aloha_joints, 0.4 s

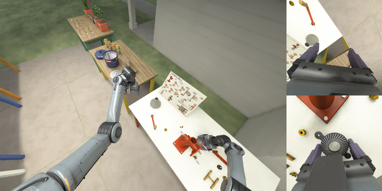R joints 21 24 20 36 -55 -59 -81, 430 -464 54, -2 21 -98, 98 20 3, 89. L joints 42 -10 16 66 -48 -114 40, 620 193 355, 0 0 -100, 0 100 0, 94. Torso joints 712. Base. Camera 227 15 991, 52 12 -85, 22 -98 0
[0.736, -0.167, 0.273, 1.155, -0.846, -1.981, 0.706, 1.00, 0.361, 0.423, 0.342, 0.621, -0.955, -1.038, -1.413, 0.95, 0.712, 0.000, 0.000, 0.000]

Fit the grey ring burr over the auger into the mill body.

[0.736, -0.166, 0.272, 1.154, -0.846, -1.981, 0.706, 1.00, 0.381, 0.439, 0.349, 0.602, -0.968, -1.047, -1.417, 0.84, 0.712, 0.000, 0.000, 0.000]
